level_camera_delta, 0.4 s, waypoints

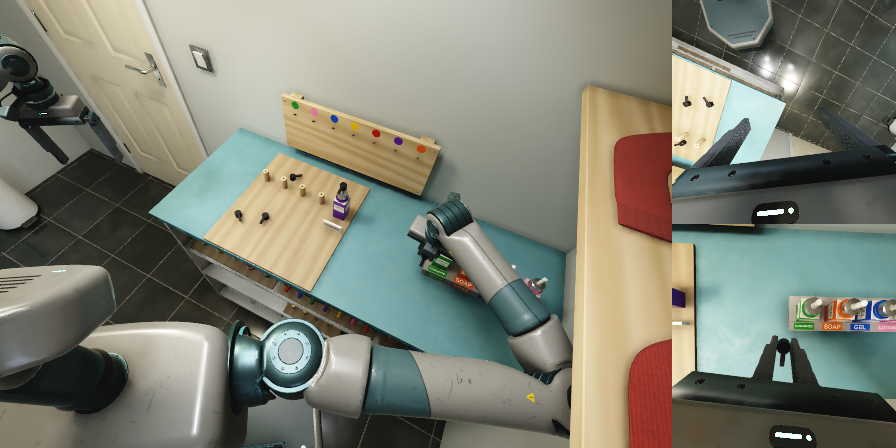R 284 729 406, 15 96 24, 83 1 -56, 23. L -635 587 602, 0 100 0, -99 0 -11, 128. Base. Camera 894, 3 82 57, 100 -4 0

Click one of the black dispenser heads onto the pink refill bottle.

R668471457508493494477 L500500500 B500500500
